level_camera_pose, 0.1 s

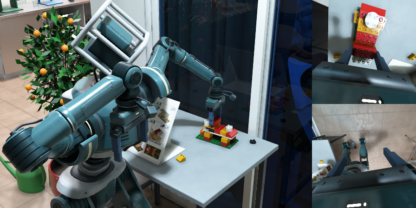R -81 551 950, 0 100 0, -54 0 -84, 110. L 268 881 1765, 1 100 0, -61 0 -80, 62. Base. Camera 988, -1 41 91, 100 3 0
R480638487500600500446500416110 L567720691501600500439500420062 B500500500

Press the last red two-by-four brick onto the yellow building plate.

R480638488 L567721691502600500439501420053
